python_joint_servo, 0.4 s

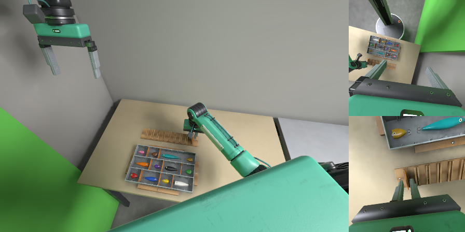R joints 15 20 -18 90 24 -99 45, 544 -279 889, -1 0 -100, 47 88 0, 18. L joints 132 15 -131 83 140 -89 22, 583 115 1380, -24 14 -96, 41 91 3, 110. Torso joints 863. Base. Head -19 50. Camera 129 -26 1648, 60 -21 -77, -32 -95 0
right.servo_j([0.263, 0.346, -0.313, 1.576, 0.410, -1.725, 0.789])
right.gripper.move(0.018)
left.servo_j([2.300, 0.259, -2.287, 1.452, 2.443, -1.553, 0.379])
left.gripper.move(0.110)
torso.move(0.863)
base.move(0.000, 0.000, 0.000)
head.move(-0.330, 0.880)

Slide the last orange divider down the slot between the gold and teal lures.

right.servo_j([0.255, 0.341, -0.319, 1.547, 0.398, -1.685, 0.783])
